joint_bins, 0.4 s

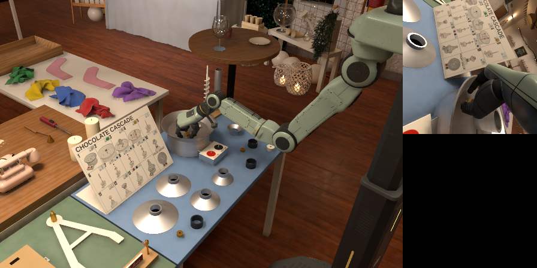R joints -12 23 83 11 -66 -46, 726 172 121, 26 -21 -94, 64 77 1, 15, tips 22 33 148, 20 81 150, 8 53 89, -13 48 80. Torso joints 728. Base. Camera -351 1137 1113, 59 -58 -56, -69 -72 3

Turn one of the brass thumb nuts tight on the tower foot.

137 132 121 134 129 118 36 126 126 128 128 128 128 128 128 128 128 128 128 128 128 128 128
